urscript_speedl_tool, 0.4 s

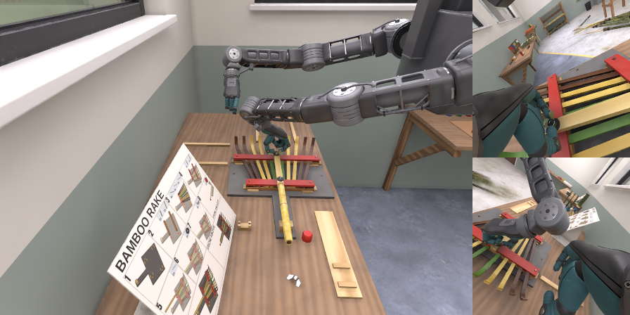R -6 469 1091, 0 100 0, -4 0 -100, 25, tips 16 19 106, 16 75 108, 6 43 74, -10 40 66. L 163 605 988, 1 100 0, -98 1 -21, 7, tips 17 -31 107, 18 -63 107, 6 -44 74, -10 -40 66. Base. Camera 650, 0 54 84, 100 0 0

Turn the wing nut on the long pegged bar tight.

speedl(in_tool([0.000, 0.000, 0.000, 0.00, 0.00, 0.00]), a=5) # right
rq_move(189) # right
set_thumb([0.000, 0.000, 0.000]) # right
set_index([0.000, 0.000, 0.000]) # right
set_middle([0.000, 0.000, 0.000]) # right
set_ring([0.000, 0.000, 0.000]) # right
speedl(in_tool([0.001, 0.005, -0.034, -0.01, 0.00, -1.60]), a=5) # left
rq_move(238) # left
set_thumb([0.000, 0.000, 0.000]) # left
set_index([0.000, 0.000, 0.000]) # left
set_middle([0.000, 0.000, 0.000]) # left
set_ring([0.000, 0.000, 0.000]) # left
set_base([0.000, 0.000, 0.000])
